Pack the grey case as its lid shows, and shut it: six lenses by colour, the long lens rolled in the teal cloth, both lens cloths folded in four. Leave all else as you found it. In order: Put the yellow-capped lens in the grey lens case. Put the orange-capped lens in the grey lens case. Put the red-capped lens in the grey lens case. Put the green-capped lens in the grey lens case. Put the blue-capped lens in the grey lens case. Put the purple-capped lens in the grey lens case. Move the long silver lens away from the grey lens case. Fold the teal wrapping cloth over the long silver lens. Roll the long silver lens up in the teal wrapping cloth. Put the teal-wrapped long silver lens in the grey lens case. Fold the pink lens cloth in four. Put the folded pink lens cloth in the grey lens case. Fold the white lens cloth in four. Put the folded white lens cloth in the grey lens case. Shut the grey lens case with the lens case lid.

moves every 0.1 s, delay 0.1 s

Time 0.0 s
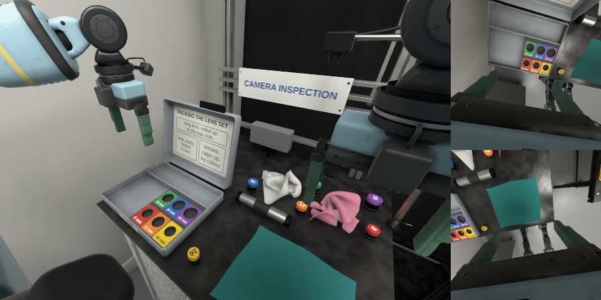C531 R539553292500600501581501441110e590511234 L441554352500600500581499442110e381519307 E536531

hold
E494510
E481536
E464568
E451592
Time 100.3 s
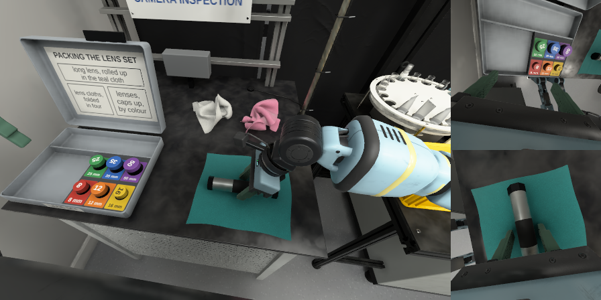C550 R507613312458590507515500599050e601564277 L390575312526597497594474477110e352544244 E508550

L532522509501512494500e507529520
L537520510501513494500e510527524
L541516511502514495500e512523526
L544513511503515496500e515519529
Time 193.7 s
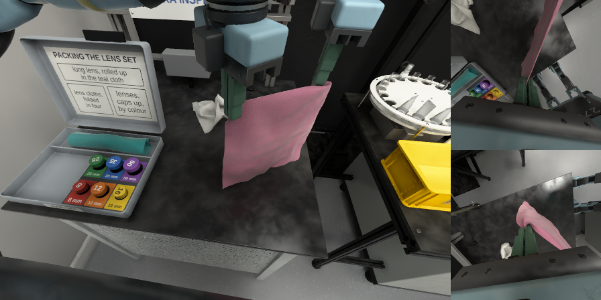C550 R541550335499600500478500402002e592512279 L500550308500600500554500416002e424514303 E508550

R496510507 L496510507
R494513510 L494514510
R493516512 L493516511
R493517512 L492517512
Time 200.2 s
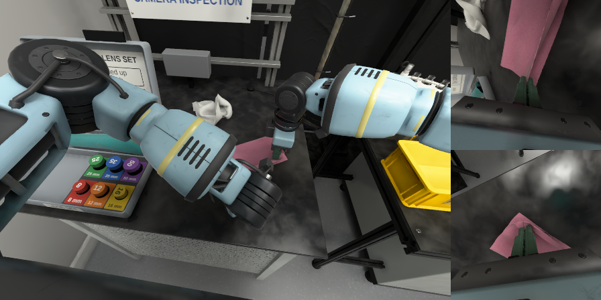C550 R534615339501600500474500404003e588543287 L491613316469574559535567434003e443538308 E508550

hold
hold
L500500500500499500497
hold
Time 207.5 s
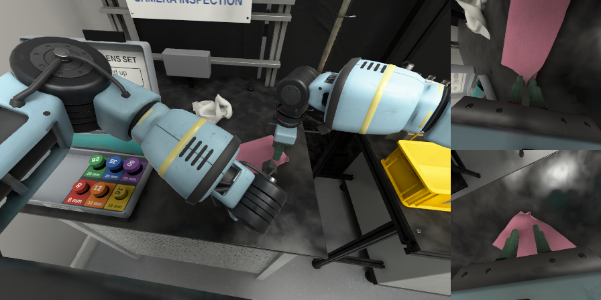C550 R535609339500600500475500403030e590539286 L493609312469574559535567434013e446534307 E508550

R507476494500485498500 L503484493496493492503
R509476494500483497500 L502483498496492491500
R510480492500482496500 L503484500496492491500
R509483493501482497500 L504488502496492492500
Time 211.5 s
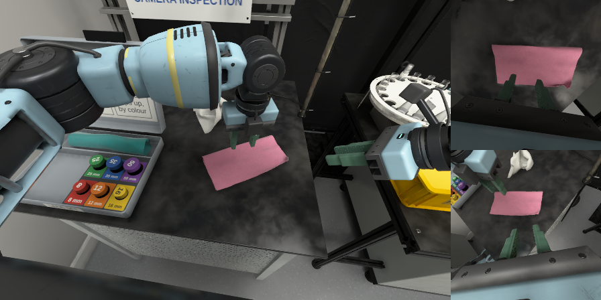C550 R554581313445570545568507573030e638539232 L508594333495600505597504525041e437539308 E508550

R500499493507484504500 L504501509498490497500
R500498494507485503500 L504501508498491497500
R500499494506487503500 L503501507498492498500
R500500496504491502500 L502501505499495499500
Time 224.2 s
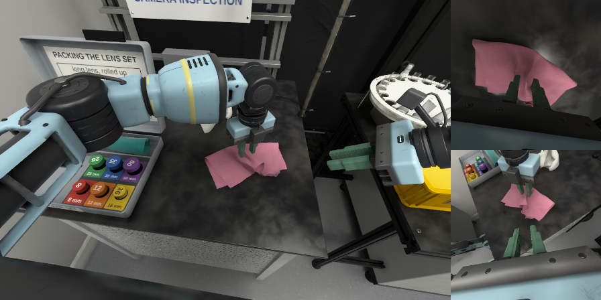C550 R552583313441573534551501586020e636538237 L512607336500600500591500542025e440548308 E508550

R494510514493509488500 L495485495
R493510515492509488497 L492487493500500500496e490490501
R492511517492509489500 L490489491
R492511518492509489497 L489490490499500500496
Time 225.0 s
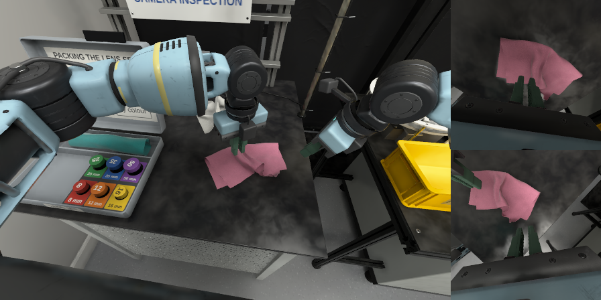C550 R545593328476594524571500570011e617529266 L503598328500600500591500542010e428543308 E508550

R489510521491508492500 L482499485
R489510521491508492500 L482501484500500501497
R490509519492507493500 L483502485
R491508516494506494500e470498519 L486502487
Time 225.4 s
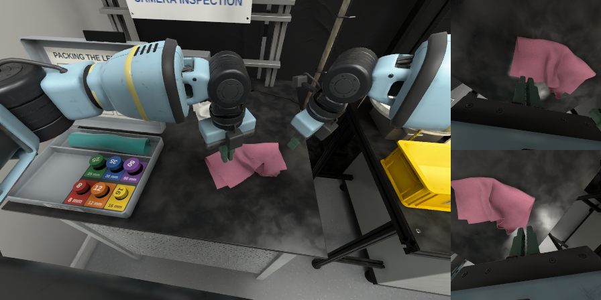C550 R540597337489599513579501561006e603529278 L496598321500600500591500542004e420544307 E508550

R494505512496505496500 L490501491499500500500e488498498
R496502508497503498504 L494500495
R499501503499501499504
L500501499
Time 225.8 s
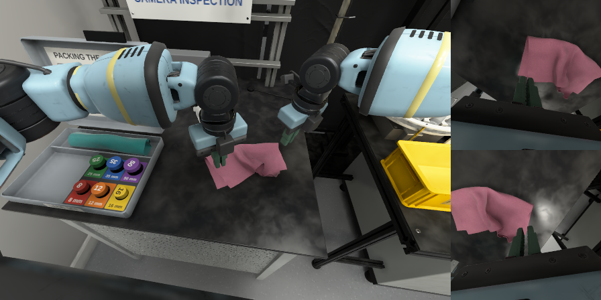C550 R538599340494599508582500557010e596529282 L493599319500600500591500542004e417543307 E508550

R500500500500500500497
hold
R500500500
hold
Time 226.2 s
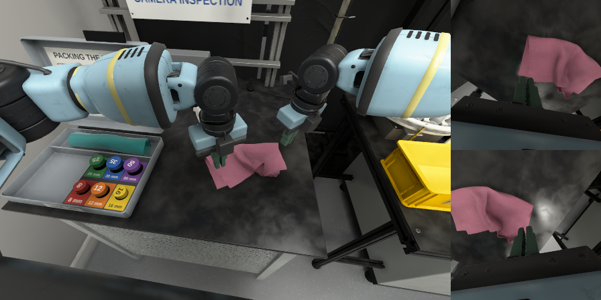C550 R538599340494599508582500557004e595529282 L493599319500600499591501542004e417543307 E508550

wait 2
R499502499499501501500 L501503500
R497504497497502503500 L503506500500499500500
R495508493493504505500 L506510501500497500500
R493512490490506507500 L508514502501497499500
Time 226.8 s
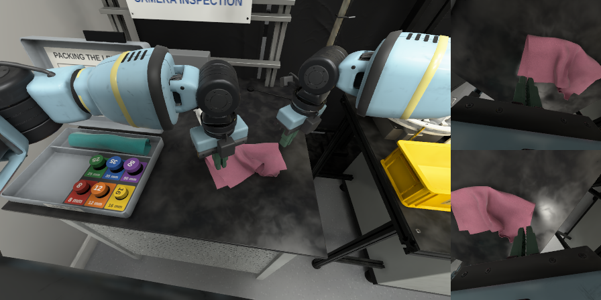C550 R537601339490599503584506554004e596531282 L494601319500600499590501544004e418545307 E508550

R491514489489507509500 L509517502501497499500
R491514489489507509500 L508517501500496500500
R492516490492504506500 L508517501
R493517493497502502500 L507518502500499500500
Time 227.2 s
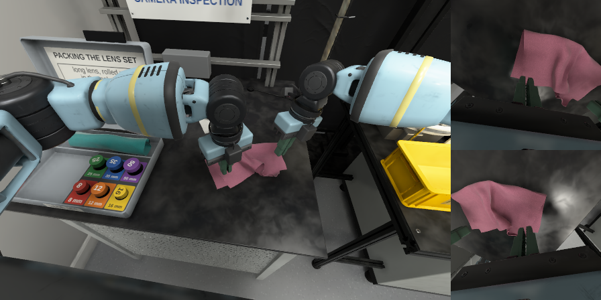C550 R534607334479597490587523544004e596538283 L498608320500600500588500548004e421549307 E508550

R493517495 L505516502
R495515497500500500500 L504514501
R497511498 L503510501
R498506499 L502506501
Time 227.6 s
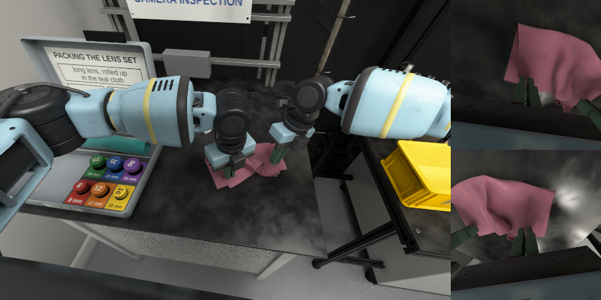C550 R531614332479597490587524544004e595541284 L500615320500600500588500548004e424552307 E508550

R499503499
L500501500
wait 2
R500501500
R499502500
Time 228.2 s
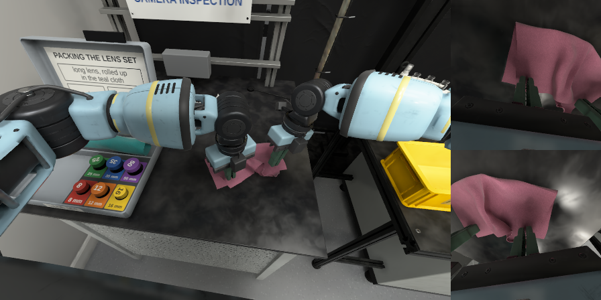C550 R531614332479597490587524544004e595542284 L500615320500600500588500548004e424553307 E508550

R499504500
R499504500
R499504499
R499504499
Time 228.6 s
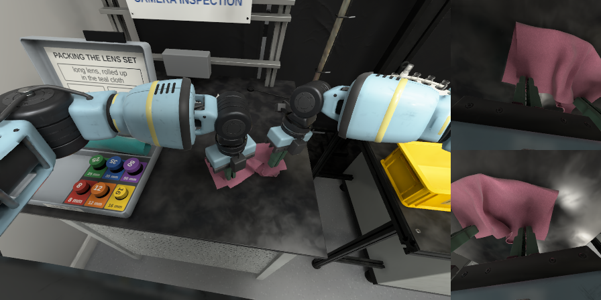C550 R531616332479597490587524544004e595543284 L500615320500600500588500548004e424553307 E508550

R499505499
hold
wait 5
L500501500
L500502500
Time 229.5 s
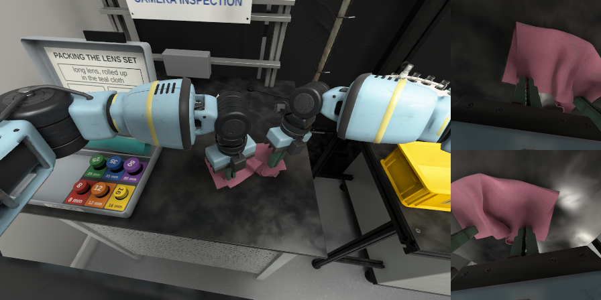C550 R531616332479597490587524544004e595543284 L500615320500600500588500548004e424553307 E508550

hold
L500502501
L500502501
L499502500500501500500
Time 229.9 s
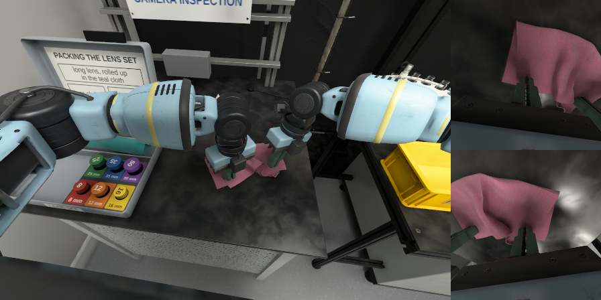C550 R531616332479597490587523544004e595543284 L500616320500600500588500548004e424553307 E508550

L496502499500502500500
L494502498500504500500
L492502498500505500500
L492502497500505500500
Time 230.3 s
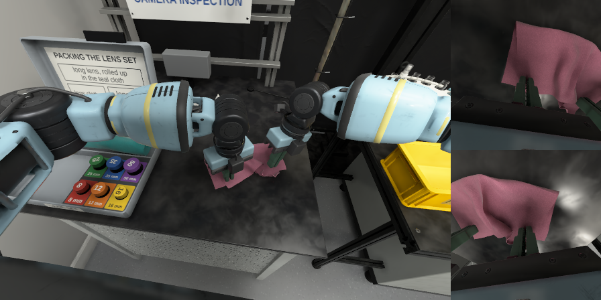C550 R531616332479597490587523544004e595543284 L498616320500600500590500544004e421554307 E508550

L492502497500505500500
L492502498500505500500
L492502500500506500500
L492502501500506500500
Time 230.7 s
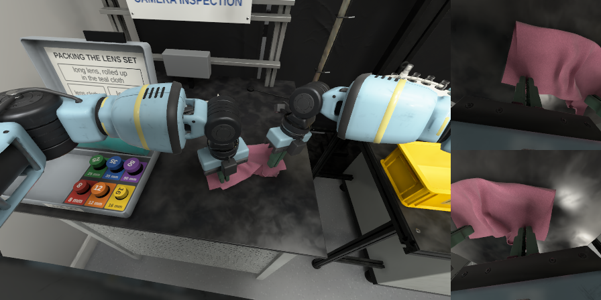C550 R531616332479597490587524544004e595543284 L495616319501600500593499537004e418553307 E508550

L491502501500506501500
L491502500500507501500
L491502501500507500500
L491502501500506500500
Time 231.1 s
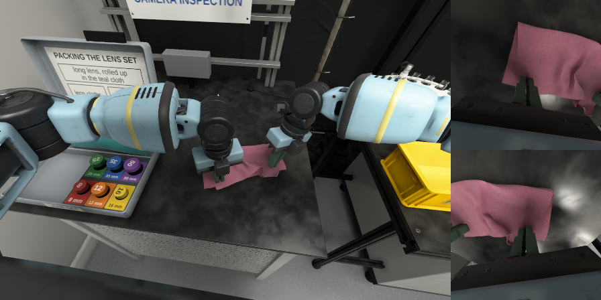C550 R531616332479597490587524544004e595543284 L492616319500600500596499528004e415553306 E508550

L491502501500506500500
L493502501500505501500
hold
hold
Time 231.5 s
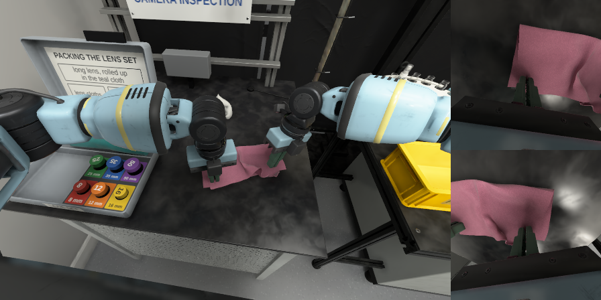C550 R530616332479597490587524544004e595543284 L489616319500600500598499520004e413553305 E508550

hold
L498502500
L495502500
L494502500500499500500
L494502500
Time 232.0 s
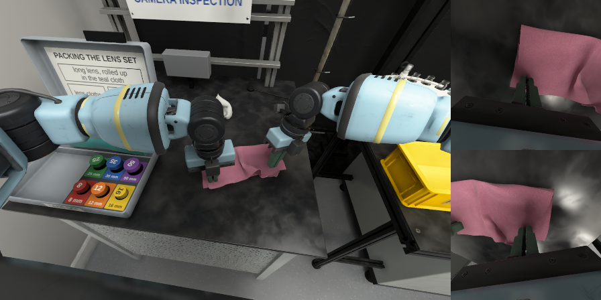C550 R530616332478597490587524544004e595543284 L487616319501600501598499521004e411553305 E508550

L493502500500499500500
L493502501
L493502501500498501500
L494502500
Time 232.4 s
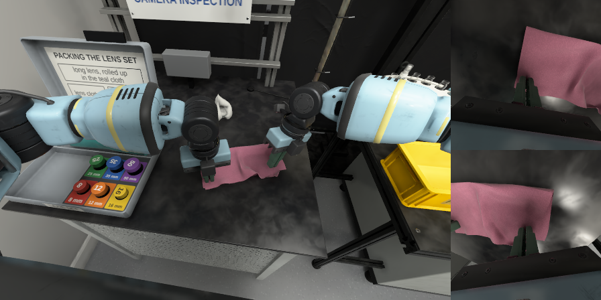C550 R530616332478597490587524544004e595543284 L485616319501600501597499523004e409553304 E508550

L495502500
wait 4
L499504500
hold
hold
L499505501
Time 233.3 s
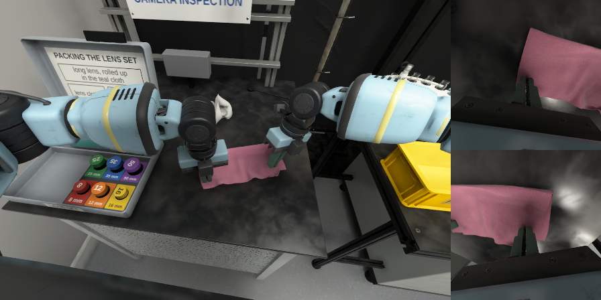C550 R530616332478597490587524544004e595543284 L484617319500600501597500523004e408553304 E508550

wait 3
R500504500 L499505500
R501502500
hold
hold
R501502501499499500500
R503502503499497500500
R505502504500496500500
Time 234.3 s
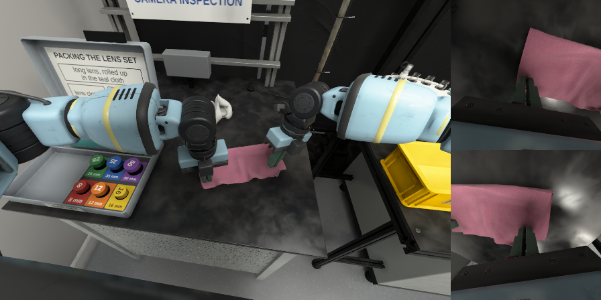C550 R531616332478597489586524545004e594543284 L484616319500600501597500523004e408553304 E508550

R505502504500496500500
R505503505500495500500
R505503505500495500500
R506503505500495500500
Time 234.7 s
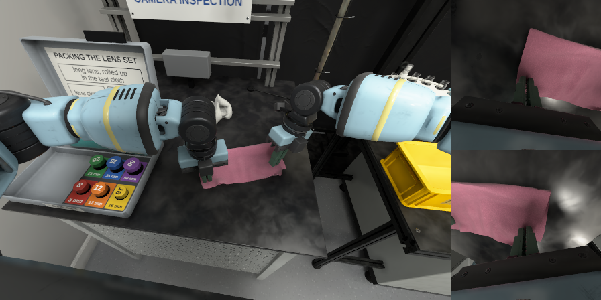C550 R532616334479597488583525551004e594544285 L484617319500600501597500523004e408553304 E508550

R506503504500495500500
R506503504500495499500
R506504505500496499500
R505504504500497500500
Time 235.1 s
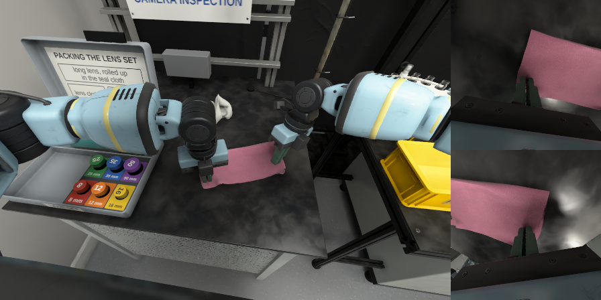C550 R534616335480597486579525556004e593545285 L484617319500600501597500523004e408553304 E508550

hold
hold
R503503502 L499505500499499500500
hold
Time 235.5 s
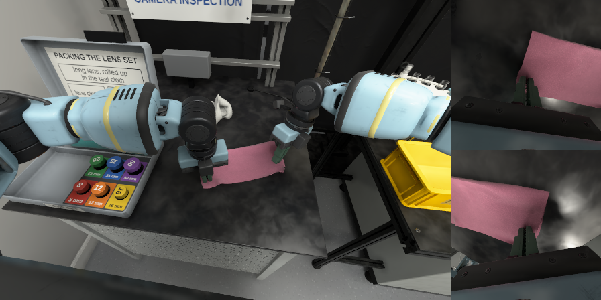C550 R535616336479597486578525558004e593545285 L484617319501600501597499524004e408553304 E508550

hold
hold
R502499501 L498501500
R503493500501499499500 L498497500500500501505
R504484498503498500500 L499490502
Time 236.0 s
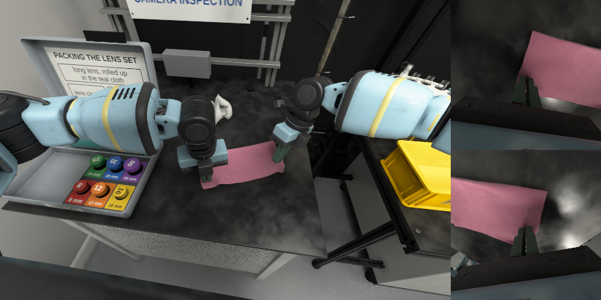C550 R535615336480597486578525558004e593544284 L483616318500600500597500524008e407553304 E508550

R506477495505497502506 L500484503500499500509
R510475492509495503500 L499484504
R514477489513494505503 L499488505500498500509
R515478487515493506500 L499490507500498501500
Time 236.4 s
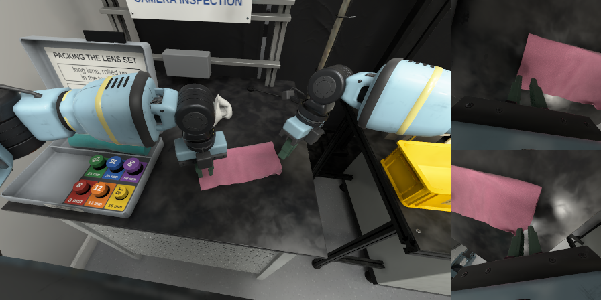C550 R539605333476597497572520566013e605539278 L483610320500600500597500526026e407550304 E508550

R515479486514492506504e536491471 L499491507500498501507
R513480486514492507500e533494470 L499493507500498500500e502495501
R511483484513493509500e533499466 L499495506500498500506
R510485483512493511500e531505465 L500495506
